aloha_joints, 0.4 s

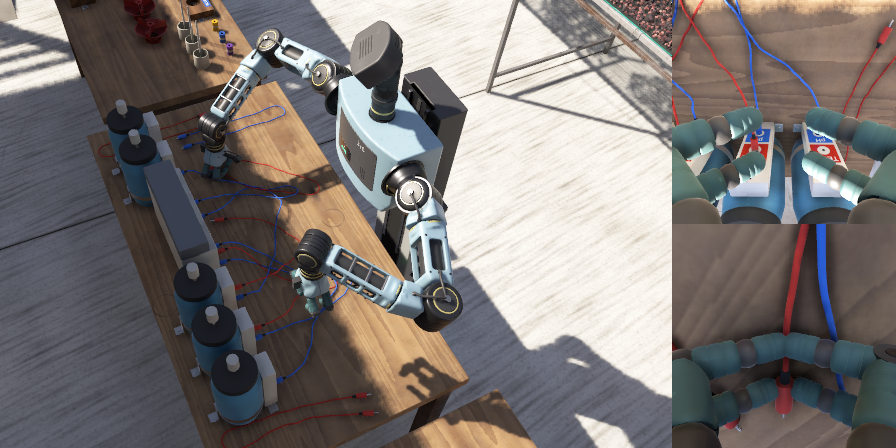R joints 39 77 -69 103 -108 64 167, 388 -396 -8, 0 0 -100, 76 64 0, 0, tips 19 -4 107, 19 6 107, -19 12 107, -19 -11 107. L joints 56 71 -42 125 -90 108 139, 382 289 242, 0 0 -100, 0 100 0, 26, tips 19 21 109, 19 -21 109, -19 -21 109, -19 21 109. Torso joints 723. Base. Camera 748 1001 1626, -30 -52 -80, -89 45 5
[0.971, 1.244, -0.736, 2.180, -1.575, 1.884, 2.427, 0.23, 0.019, 0.021, 0.109, 0.019, -0.021, 0.109, -0.019, -0.021, 0.109, -0.019, 0.021, 0.109, 0.689, 1.350, -1.210, 1.795, -1.876, 1.119, 2.921, 0.00, 0.019, -0.004, 0.107, 0.019, 0.006, 0.107, -0.019, 0.012, 0.107, -0.019, -0.011, 0.107, 0.723, 0.000, 0.000, 0.000]

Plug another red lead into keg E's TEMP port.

[0.971, 1.244, -0.736, 2.181, -1.575, 1.884, 2.427, 0.23, 0.019, 0.021, 0.109, 0.019, -0.022, 0.109, -0.019, -0.021, 0.109, -0.019, 0.021, 0.109, 0.773, 1.407, -1.147, 1.863, -1.814, 1.239, 2.452, 0.00, 0.019, 0.007, 0.096, 0.019, -0.012, 0.091, -0.019, -0.007, 0.091, -0.019, 0.007, 0.091, 0.723, 0.000, 0.000, 0.000]
